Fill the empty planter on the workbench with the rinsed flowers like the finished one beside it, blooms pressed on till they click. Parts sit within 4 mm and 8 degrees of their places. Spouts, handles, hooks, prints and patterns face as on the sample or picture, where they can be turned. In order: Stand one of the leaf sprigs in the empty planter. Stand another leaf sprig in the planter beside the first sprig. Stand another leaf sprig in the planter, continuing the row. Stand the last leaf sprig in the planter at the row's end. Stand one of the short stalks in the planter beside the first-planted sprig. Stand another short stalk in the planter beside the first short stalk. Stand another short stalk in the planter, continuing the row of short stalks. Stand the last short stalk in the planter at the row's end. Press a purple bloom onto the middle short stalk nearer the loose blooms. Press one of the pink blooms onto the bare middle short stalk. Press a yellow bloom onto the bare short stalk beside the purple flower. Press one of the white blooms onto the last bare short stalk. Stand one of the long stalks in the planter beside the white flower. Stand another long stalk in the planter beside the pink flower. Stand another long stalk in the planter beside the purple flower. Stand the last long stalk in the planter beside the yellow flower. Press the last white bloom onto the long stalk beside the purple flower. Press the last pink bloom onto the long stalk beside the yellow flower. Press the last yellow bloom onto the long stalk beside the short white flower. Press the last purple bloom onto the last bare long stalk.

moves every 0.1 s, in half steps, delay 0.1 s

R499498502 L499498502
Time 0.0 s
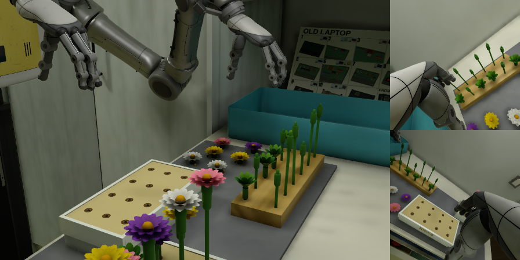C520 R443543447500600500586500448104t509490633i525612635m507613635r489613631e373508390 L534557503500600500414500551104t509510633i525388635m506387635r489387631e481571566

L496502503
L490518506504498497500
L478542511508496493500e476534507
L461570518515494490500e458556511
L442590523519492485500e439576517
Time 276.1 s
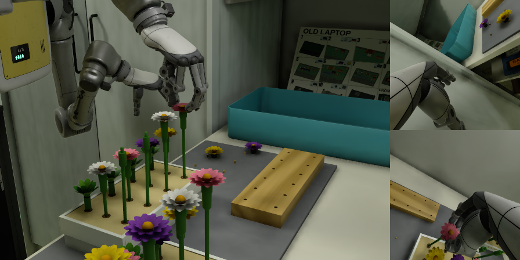C520 R495556452500600500575500434034t514523634i526572636m507573635r488547560e427500397 L470596569518592534402521495104t509510633i525388635m506387635r489387631e397614598

R497498501t500499500i500501500m500501500
hold
Rt500500499i500501500m500501500
Rt500499500i500501500m500501500
Rt499496500i499504500m500504500
Rt499494500i499510499m500508500r500498504
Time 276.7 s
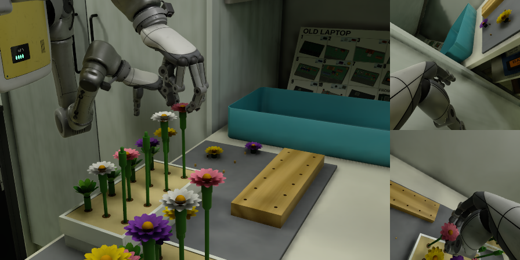C520 R495556452500600500575500434040t513519634i526575636m507575636r488547560e427500397 L470596569518592534402521495104t509510633i525388635m506387635r489387631e397614598

Rt500497500i499508499r500499505
Rt500501500i500504500r501499506
Rr501499506
Rt501503500i500499500r500499505
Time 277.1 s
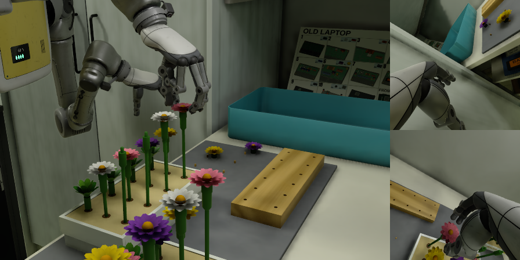C520 R495556452500600500575500434050t513517634i526583636m507582636r489545566e427500397 L470596569518592534402521495104t509510633i525388635m506387635r489387631e397614598

Rr500499504
Rt500502500
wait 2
R498494504
R498490504t500498500i500502500m500502500
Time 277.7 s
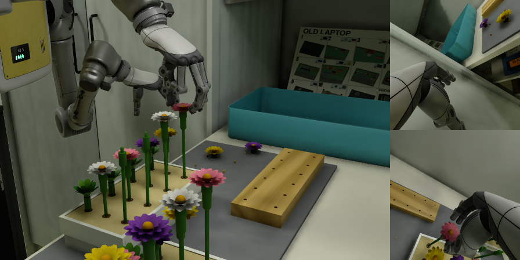C520 R495556452500600500575500434047t513520634i526582636m507582636r489544571e427500397 L470596569518592534402521495104t509510633i525388635m506387635r489387631e397614598

R499486502
R497484501
R496480503
R499472506
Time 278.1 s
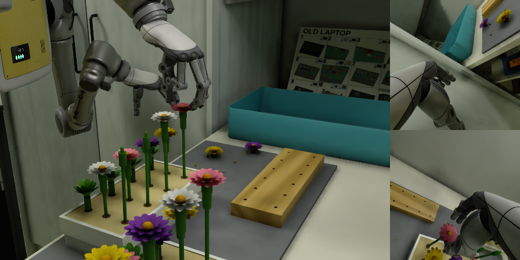C520 R495554452500600500575500434050t513518634i526584636m507584636r489544571e427499397 L470596569518592534402521495104t509510633i525388635m506387635r489387631e397614598

R503458515
R508462532500498500500t500498500i500502500m500502500
R514494562500496500500
R523528583500494500500
